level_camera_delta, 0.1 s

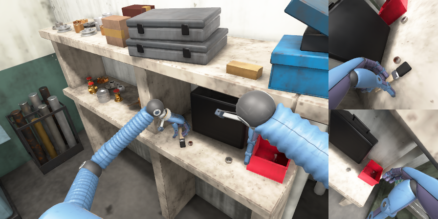R 242 520 514, 0 100 0, 71 0 70, 116, tips 15 -27 139, 23 111 142, 6 111 142, -11 111 137. L -5 793 934, 1 99 13, -98 3 -18, 36, tips 15 -17 144, 24 -68 142, 7 -67 142, -9 -32 71. Camera 816, -6 55 83, 99 10 0

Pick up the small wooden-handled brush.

R500500500500500500500 L487500491491486499499t500501500i500500500m500500500r500499500
